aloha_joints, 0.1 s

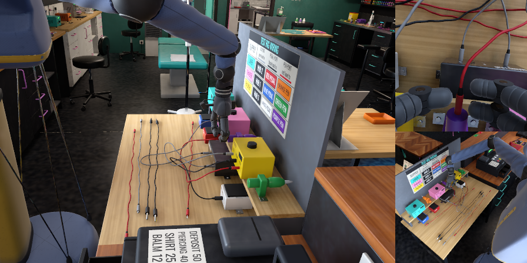R joints 84 54 -106 89 -67 -5 45, 778 -462 954, 3 0 -100, 17 98 0, 20, tips 0 -22 159, 15 20 160, -15 20 160. Torso joints 920. Base. Camera 304 -1469 1501, 32 85 -43, 94 -33 5
[1.461, 0.938, -1.855, 1.553, -1.176, -0.083, 0.788, 0.13, 0.000, -0.022, 0.159, 0.015, 0.020, 0.160, -0.015, 0.020, 0.160, 0.920, 0.000, 0.000, 0.000]

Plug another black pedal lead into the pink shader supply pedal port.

[1.482, 0.972, -1.840, 1.615, -1.211, -0.089, 0.835, 0.14, 0.000, -0.023, 0.159, 0.015, 0.021, 0.160, -0.015, 0.021, 0.160, 0.920, 0.000, 0.000, 0.000]
